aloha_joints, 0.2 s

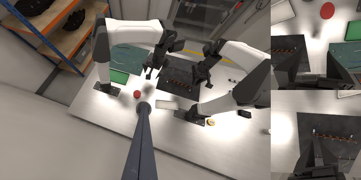R joints 10 2 113 72 90 -5, 261 -269 78, -12 -3 -99, -26 97 0, 20. L joints 58 14 85 80 90 43, 197 25 136, 1 -1 -100, 25 97 -1, 75. Camera -107 18 617, 34 12 -93, 33 -94 0
[1.012, 0.239, 1.486, 1.400, 1.574, 0.757, 1.00, 0.179, 0.042, 1.977, 1.250, 1.578, -0.083, 0.26]

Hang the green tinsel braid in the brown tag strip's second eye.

[1.012, 0.239, 1.486, 1.400, 1.574, 0.757, 1.00, 0.147, 0.144, 1.863, 1.231, 1.587, -0.192, 0.26]
